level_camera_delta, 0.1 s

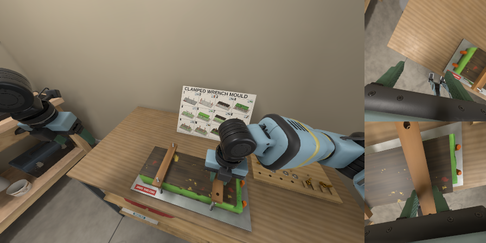R 125 422 194, 0 100 0, 96 0 -28, 31. L -358 313 273, -1 98 21, 100 1 0, 90. Base. Head 0 40. Camera 582, 0 64 77, 100 0 0

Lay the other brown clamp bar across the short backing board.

R500507500500500500469 L500500500 B500500500
